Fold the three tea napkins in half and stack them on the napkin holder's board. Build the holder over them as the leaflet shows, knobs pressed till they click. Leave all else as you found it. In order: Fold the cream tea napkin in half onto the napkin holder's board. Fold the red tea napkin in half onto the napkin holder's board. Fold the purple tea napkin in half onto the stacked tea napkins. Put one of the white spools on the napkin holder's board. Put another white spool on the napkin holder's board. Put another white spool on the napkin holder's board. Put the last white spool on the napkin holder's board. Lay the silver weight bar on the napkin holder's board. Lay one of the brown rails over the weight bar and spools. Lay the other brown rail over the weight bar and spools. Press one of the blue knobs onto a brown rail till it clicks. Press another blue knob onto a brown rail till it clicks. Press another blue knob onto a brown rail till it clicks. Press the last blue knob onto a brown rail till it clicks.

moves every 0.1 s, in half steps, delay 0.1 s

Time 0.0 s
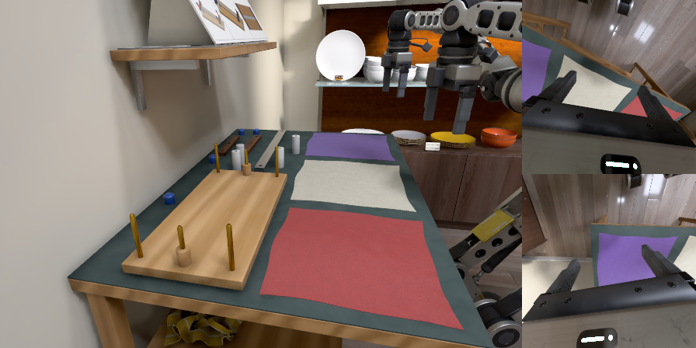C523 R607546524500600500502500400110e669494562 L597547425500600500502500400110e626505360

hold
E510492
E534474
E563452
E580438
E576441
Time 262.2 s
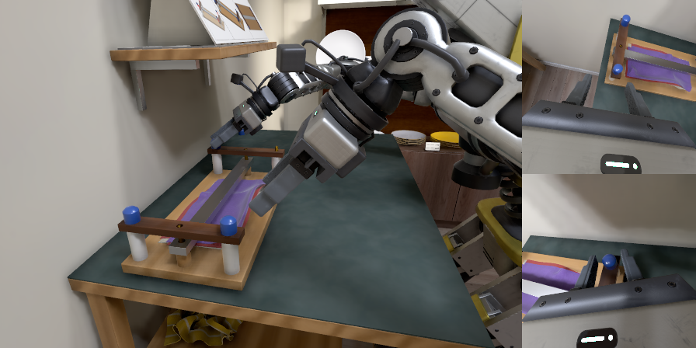C523 R468559445419558490488500599042e560526505 L498544341435574516523500597060e581538289

R534490506
R534492506
R532496515500504500500
R528498524
R517500519
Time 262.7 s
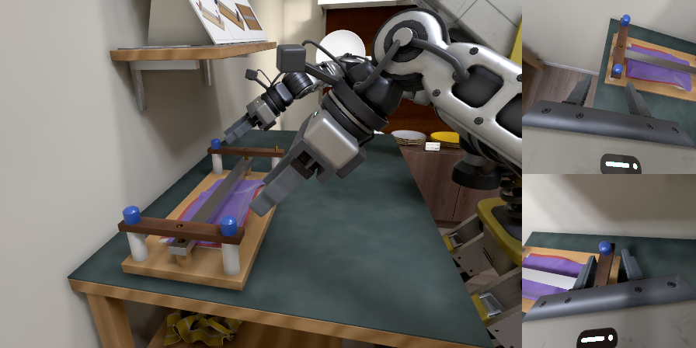C523 R477557449419557491490501599045e564525512 L498544341435574516523500597060e581538289

R506500507502502500500
hold
R500500498500500500500
R501502506
R509506531500506500500
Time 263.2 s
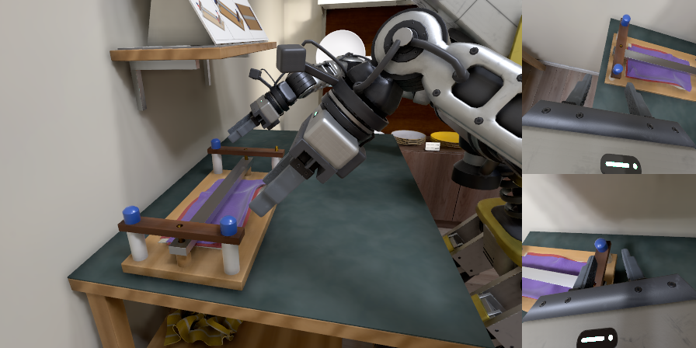C523 R478557450419557492491500600045e565525513 L498544341435574516523500597060e581538289

R518510557500512500500
R521510571500514500500
R520510577500514500500
R515510583500516498500
R513512589499518496500
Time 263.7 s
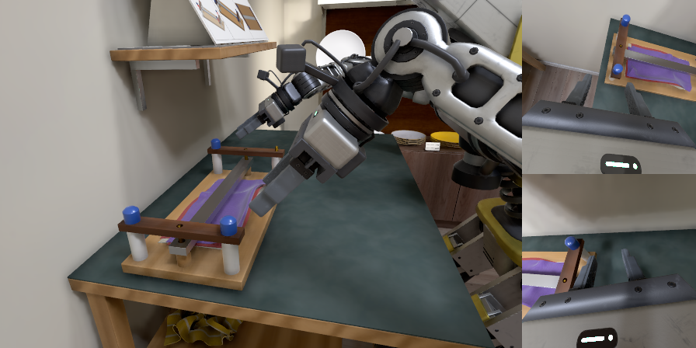C523 R483559469418558502503500600045e574527523 L498544341435574516523500597060e581538289

R512514594499518496500
R510516596499516496500e543502535
R511516598499516496500
R511514598499518496500
R511516598499518496500
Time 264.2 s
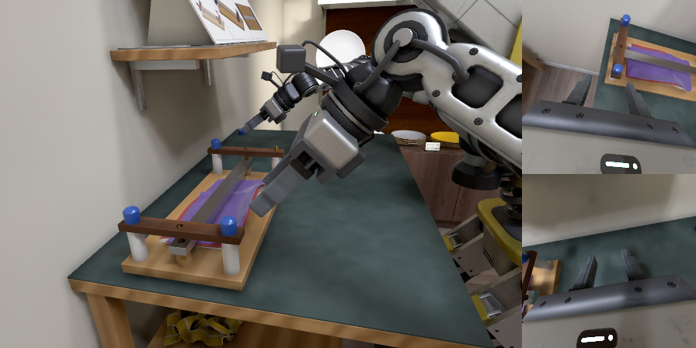C523 R486563494422561515519501598045e585528532 L498544341435574516523500597060e580538289

R511516598501518496500
R511516598501518494500
R510514594499516494500
R504514587499516496500
R500514578500514498500
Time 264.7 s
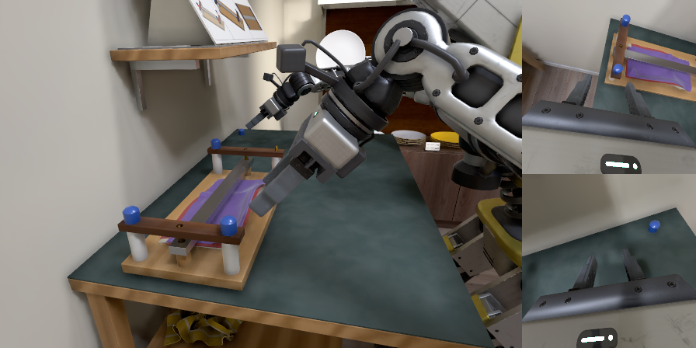C523 R488567520428564526534500594045e593531537 L498544341435574516523500597060e580538289

R493514567499510496500e502498501
R487512559499508496500
R483510551500508498500
R485514549500508498500
R485512551500508498500
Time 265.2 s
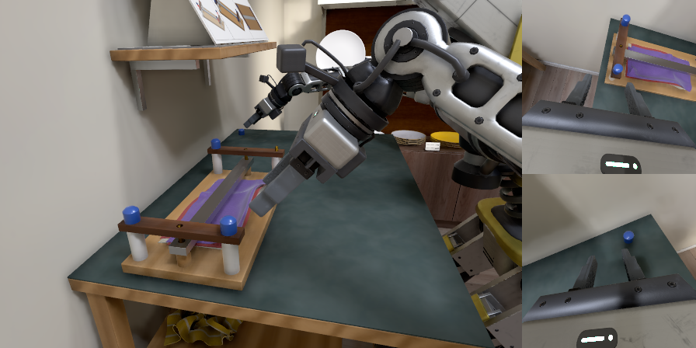C523 R485571536432566531542500591045e593531536 L498544341435574516523500597060e581538289

R486512553497508497500
R483512551497506497500
R484510547500506498500
R490506529
R496502511500502500500
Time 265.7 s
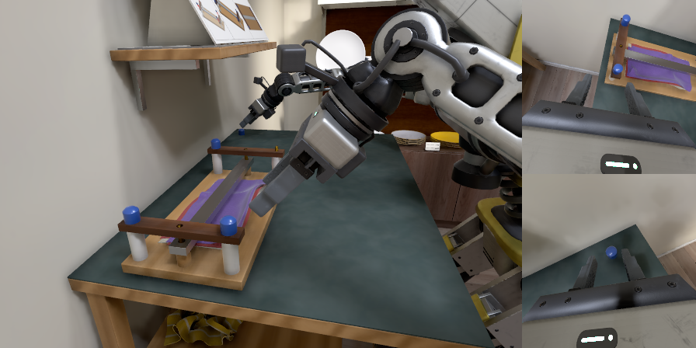C523 R482574548435568534547500588045e589533535 L498544341435574516523500597060e581538289

R500500500
hold
hold
hold
R495510503500500500497
R487518507
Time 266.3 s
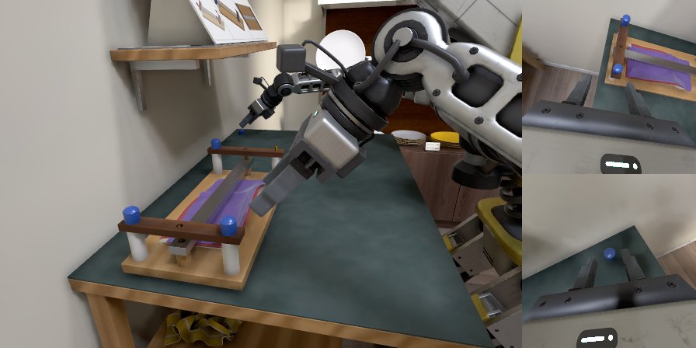C523 R482574548435568534547500588043e589533534 L498544341435574516523500597060e581538289

R484522510
R485520508502500500500
R489520505
R489518507500500500496
R491514506
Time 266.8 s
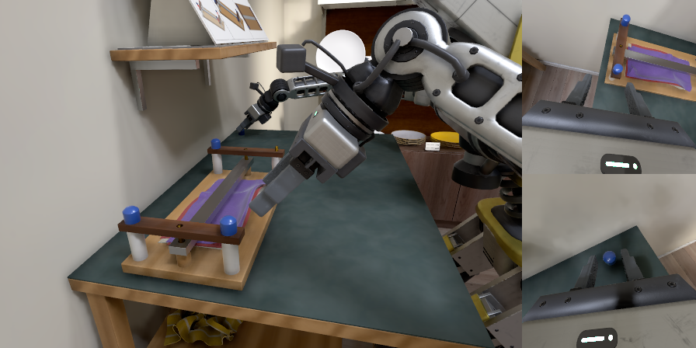C523 R478580550436568535547500588038e585536532 L498544341435574516523500597060e581538289

R492512502
hold
R500502500
hold
hold
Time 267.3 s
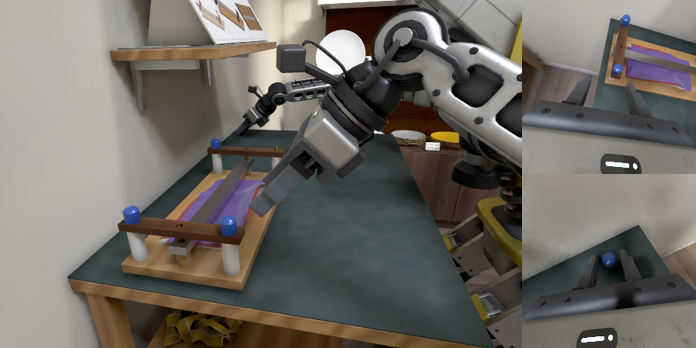C523 R477582551436568535547500588038e584536532 L498544341435574516523500597060e581538289

R500500500500500500462
hold
hold
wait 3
R507486494
R514472489
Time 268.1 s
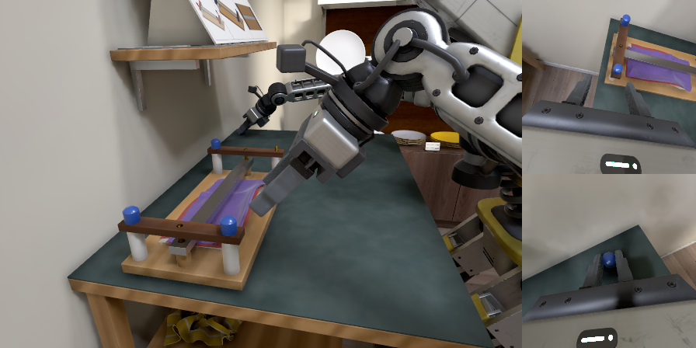C523 R477582551436568535547500588023e585536532 L498544341435574516523500597060e581538289

R519462483500498500500
R521466475
R527468457500492500500e528478514
R533472439500486500500
R538474427500484500500
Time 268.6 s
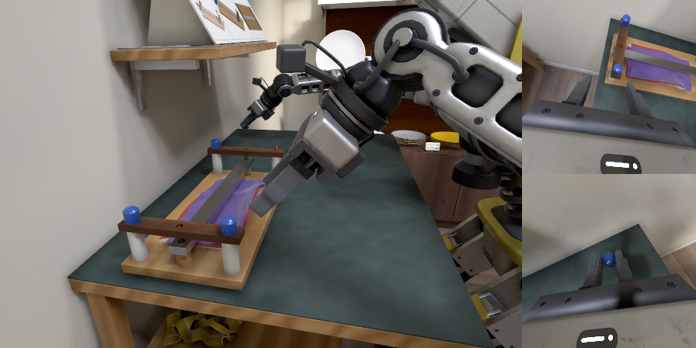C523 R483573543434568532543500590023e592531536 L498544341435574516523500597060e580538289

R538474419500484500500
R540474417500484498500
R542474416500484498500
R542474416500484500500
R539476415500484500500
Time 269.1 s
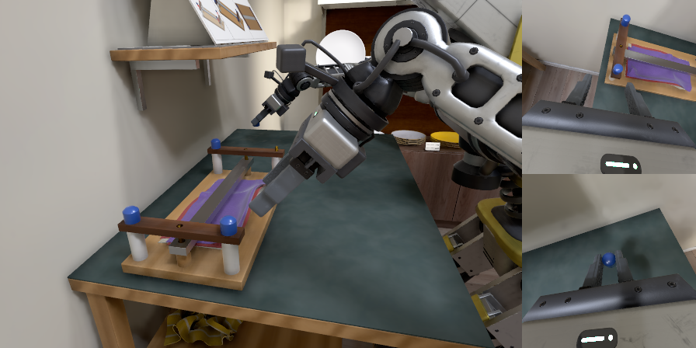C523 R494565521430568522530499596023e598529539 L498544341435574516523500597060e580538289

R537476415500484498500
R533478412500484498500
R523480408498482500500e486480491
R517484406498482500500e476480487
R512488405500484500500
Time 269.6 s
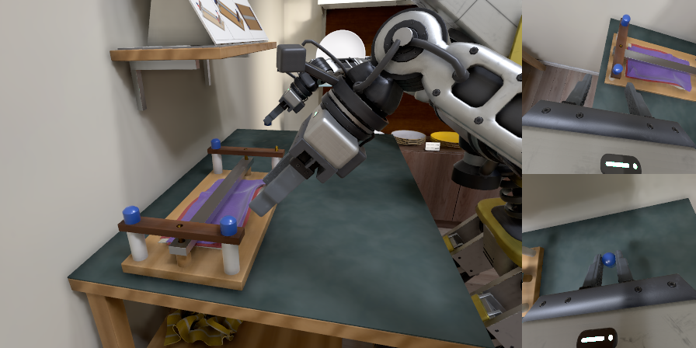C523 R502559497428568511515500599023e596525537 L498544341435574516523500597060e580538289

R510488403500484500500
R508488404500482500500
R508488404500482500500
R508488404500484500500
R508488404500484500500
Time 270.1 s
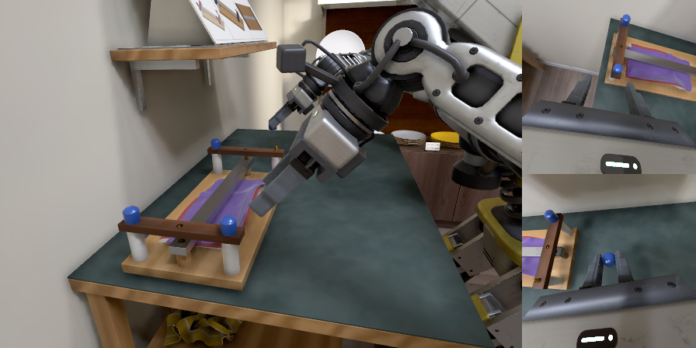C523 R505556471427568500499500600023e584521530 L498544341435574515523500597060e580538289

R509490407500482500500e455478459
R506492414498484500500
R503496427498488500500
R498500439500492500500
R496502448500492500500
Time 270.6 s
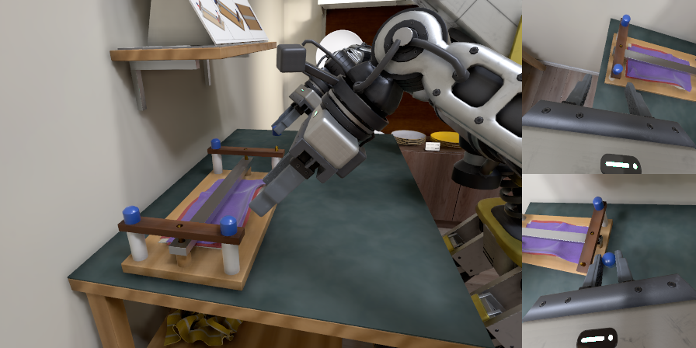C523 R506554448427568490486500599023e573518519 L498544341435574515523500597060e581538289

R495504452500492500500
R495504454500494500500
R494506458500494500500
R496504474
hold
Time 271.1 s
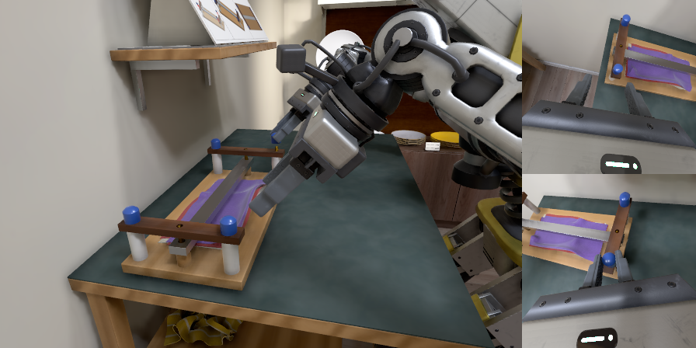C523 R505555436428568486480500598023e567517512 L498544341435574516523500597060e581538289

hold
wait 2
R502500500
R502502500
R504502499
R504504501
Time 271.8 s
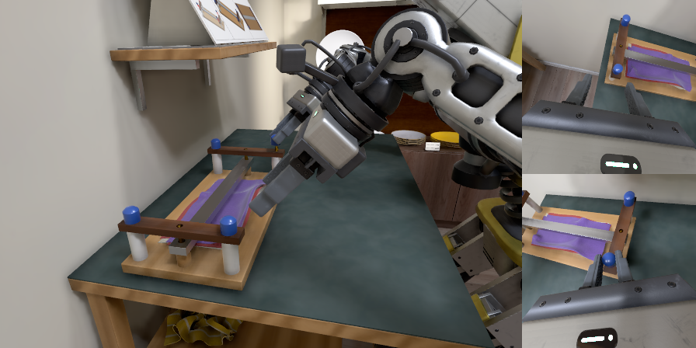C523 R505556436428568486480500598023e567518512 L498544341435574516523500597060e581538289

R502504501
R500506500
R500506500
R502508500
R500508500
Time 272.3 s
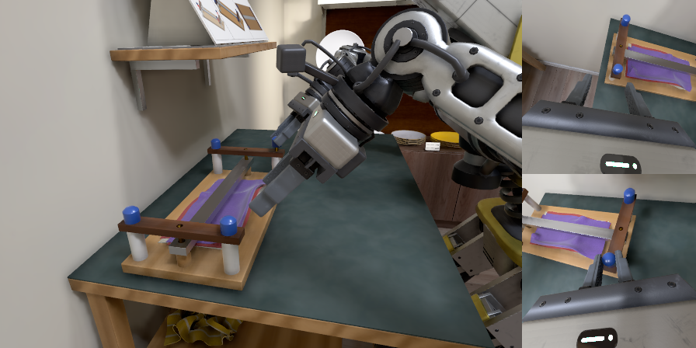C523 R505557436428568486480500598023e567518513 L498544341435574516523500597060e581538289

R500508500
R500508500
R500506500
R500506500
R500506500
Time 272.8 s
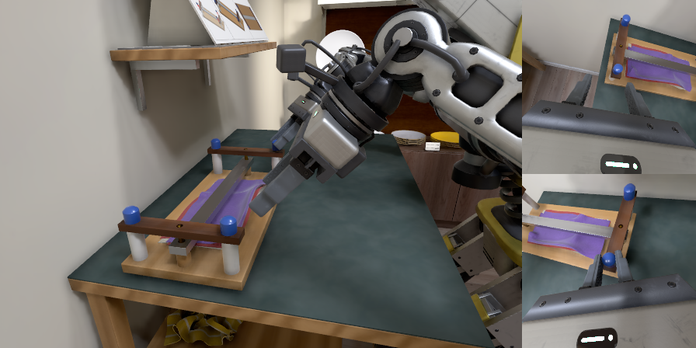C523 R505559436428568486480500598023e567519513 L498544341435574516523500597060e581538289

R500506500
hold
hold
R500508500
R500514500
R500520500
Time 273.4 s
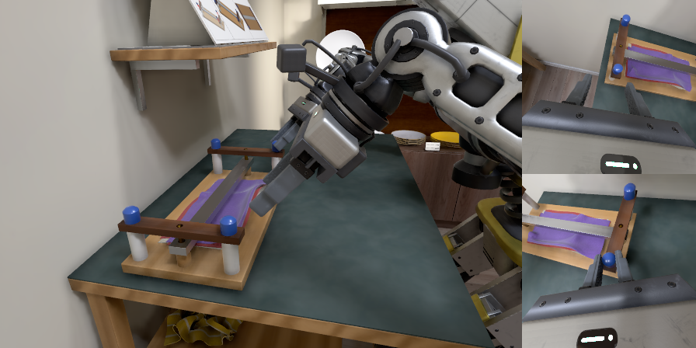C523 R505559436427567486480500598023e567520513 L498544341435574516523500597060e581538289

R500524500
R500526500
R500528502
R500530502
hold
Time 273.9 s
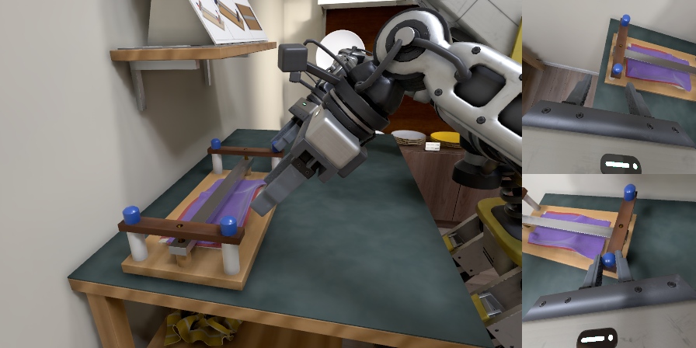C523 R505560436426566485480500598023e567520513 L499544341435574516523500597060e581538289

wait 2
R500526500
R500520500
R500516500
R500512500
hold
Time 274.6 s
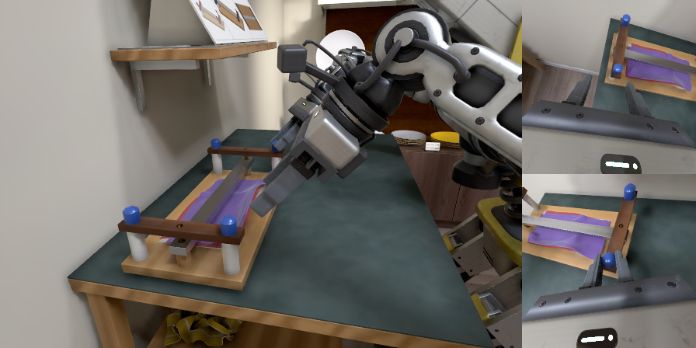C523 R505560436427567485480500598023e567520513 L498544341435574516523500597060e581538289

L498500500
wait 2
R500506500
R500502500
R500498500
R500494500
hold
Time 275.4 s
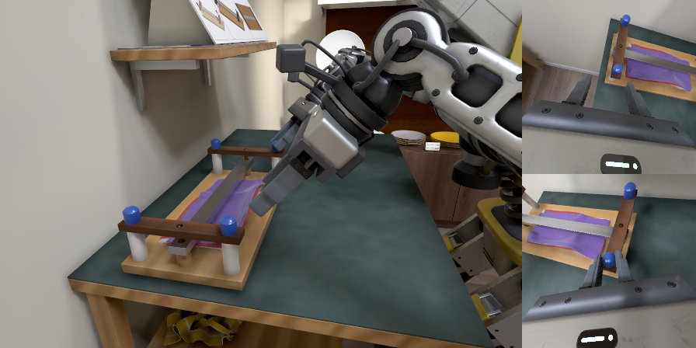C523 R505560436428568486480500598023e566520513 L498544341435574516523500597060e580538289

hold
hold
R500498500500500500511
R500500500500500500517
hold
R502500501500500500503
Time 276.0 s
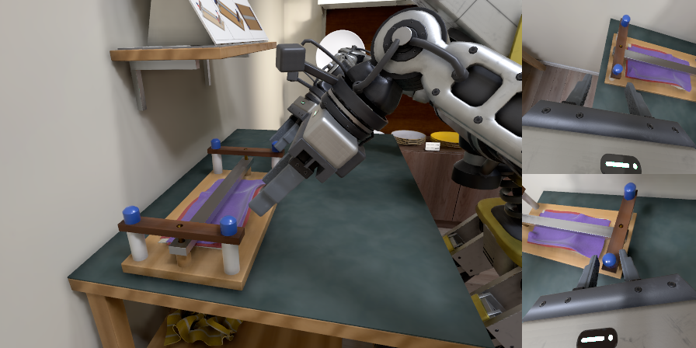C523 R505559436428568485480500598040e566520513 L498544341435574516523500597060e580538289

R511488504
R519476504
R524472507
R523474511500500500506
R527478520500498500500
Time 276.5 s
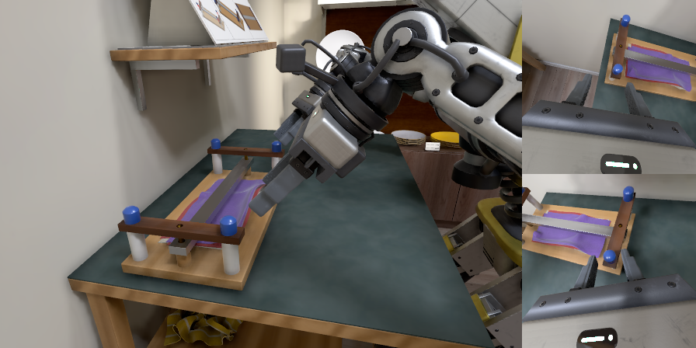C523 R509554437428568485480500598049e569517515 L498544341435574516523500597060e580538289

R530478530500494502504
R534480539499492502500
R535480545499492504503
R536482549499492504500
R536482549499490502504
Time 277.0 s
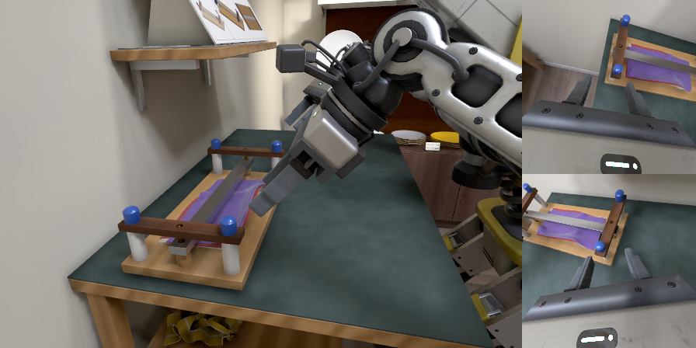C523 R518549447427566481475500597056e582517527 L498544341435574516523500597060e581538289

R536482549499490502500
R535482545499492504500
R521490528
R507496511500498500500
R500500500
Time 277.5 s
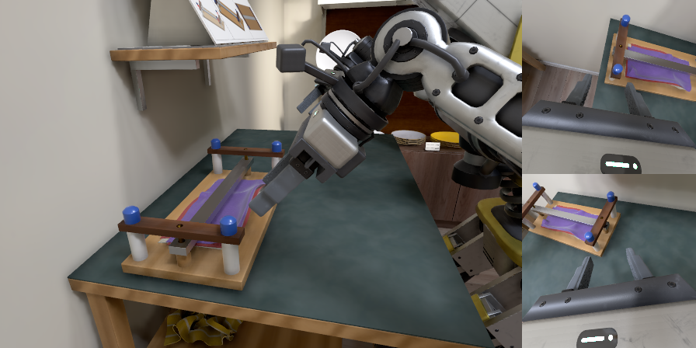C523 R526545457427564475468500595060e595520536 L498544341435574516523500597060e581538289

hold
hold
hold
hold
hold
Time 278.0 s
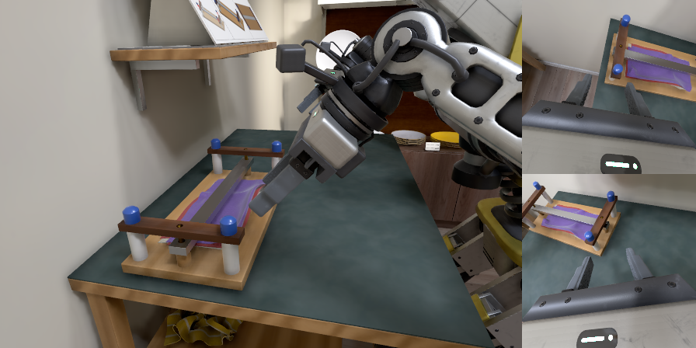C523 R526545457427564475468500595060e595520536 L498544341435574516523500597060e580538289

hold
hold
hold
hold
hold
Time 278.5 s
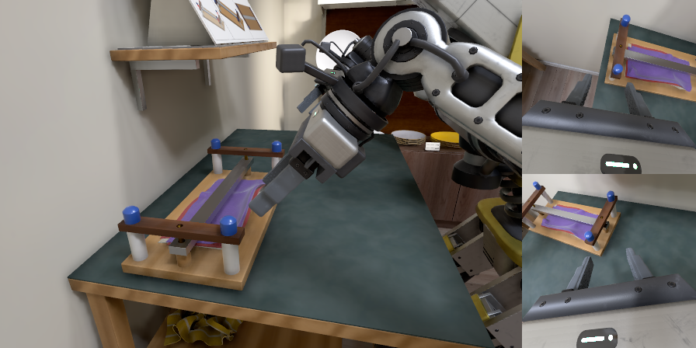C523 R526545457427564475468500595060e595520536 L498544341435574516523500597060e580538289

done
